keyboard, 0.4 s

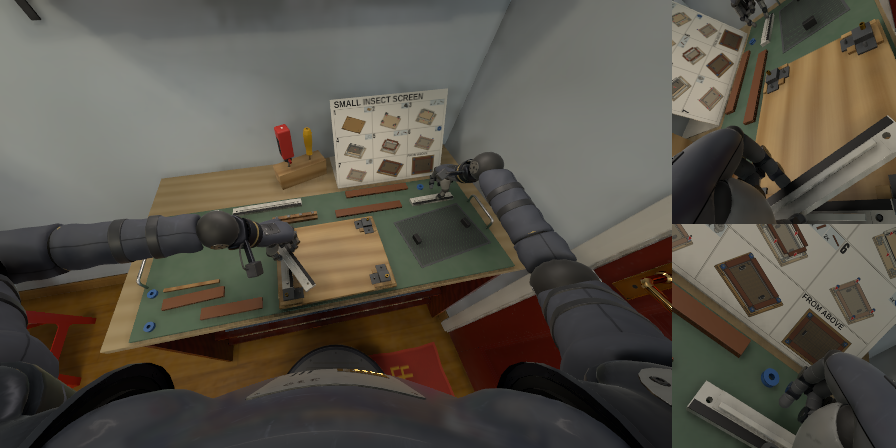R 349 582 549, 0 100 0, -19 0 98, 21, tips 15 22 124, 15 73 126, 6 43 74, -10 40 66, -21 39 59. L -136 553 291, -2 100 2, -80 -1 -60, 15, tips 15 -26 124, 15 -66 125, 7 -45 63, -10 -42 56, -22 -41 51. Base. Head 0 55. Camera 1456, 0 82 57, 100 0 0

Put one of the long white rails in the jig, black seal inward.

L> d40 s14 q16 x14 ring 0 -1 0
